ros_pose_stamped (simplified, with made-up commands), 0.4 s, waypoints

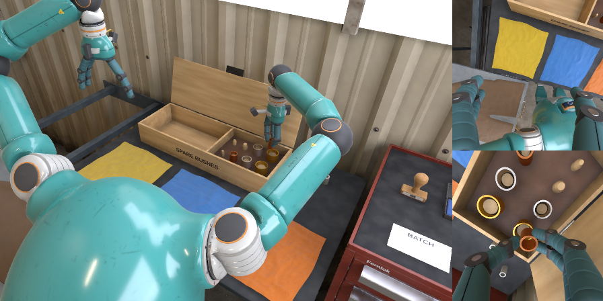R 616 -182 131, 0 0 -100, 87 49 -1, 17, tips 0 -18 145, 12 14 146, -12 18 146. L 364 247 361, 0 0 -100, 0 -100 0, 126, tips 0 75 145, 12 -74 147, -12 -74 147. Base. Camera -280 -339 789, 74 27 -62, 36 -93 2
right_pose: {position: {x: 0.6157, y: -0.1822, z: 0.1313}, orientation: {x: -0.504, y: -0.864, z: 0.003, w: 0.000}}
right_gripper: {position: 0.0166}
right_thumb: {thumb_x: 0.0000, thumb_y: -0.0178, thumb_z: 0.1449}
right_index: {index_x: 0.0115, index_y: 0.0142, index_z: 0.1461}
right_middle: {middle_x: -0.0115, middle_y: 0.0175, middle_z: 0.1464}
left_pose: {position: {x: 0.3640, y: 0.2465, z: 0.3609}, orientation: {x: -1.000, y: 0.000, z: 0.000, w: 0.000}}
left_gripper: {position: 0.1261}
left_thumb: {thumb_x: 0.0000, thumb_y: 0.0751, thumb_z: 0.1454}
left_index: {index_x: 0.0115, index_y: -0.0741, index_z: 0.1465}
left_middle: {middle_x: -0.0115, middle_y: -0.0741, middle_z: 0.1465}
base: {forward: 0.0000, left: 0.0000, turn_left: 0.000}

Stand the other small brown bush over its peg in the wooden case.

right_pose: {position: {x: 0.6254, y: -0.1121, z: 0.1287}, orientation: {x: -0.482, y: -0.876, z: -0.001, w: 0.000}}
right_gripper: {position: 0.0022}
right_thumb: {thumb_x: 0.0000, thumb_y: -0.0054, thumb_z: 0.1401}
right_index: {index_x: 0.0115, index_y: 0.0059, index_z: 0.1429}
right_middle: {middle_x: -0.0115, middle_y: 0.0067, middle_z: 0.1426}
left_pose: {position: {x: 0.3640, y: 0.2466, z: 0.3607}, orientation: {x: -1.000, y: -0.001, z: 0.000, w: 0.000}}
base: {forward: -0.0001, left: -0.0001, turn_left: 0.000}
